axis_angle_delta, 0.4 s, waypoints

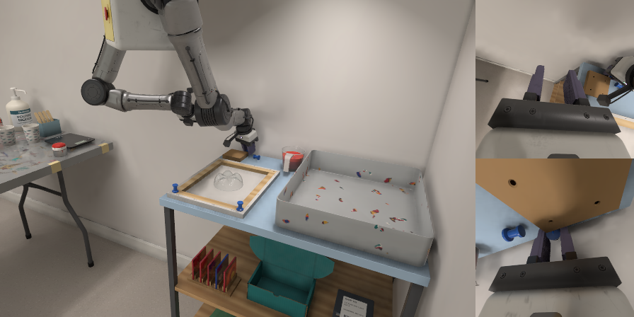R 460 92 24, 34 11 -93, -32 95 0, 20. L 242 187 154, 53 58 -61, 74 -67 0, 36. Base. Camera -182 -1059 518, 42 83 -38, 90 -44 3

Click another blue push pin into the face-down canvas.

right position: -0.4 -0.4 1.9; rotation: -0.09 0.08 -0.99 3.8; gripper: 1.1
base: 0.0 0.0 0.0
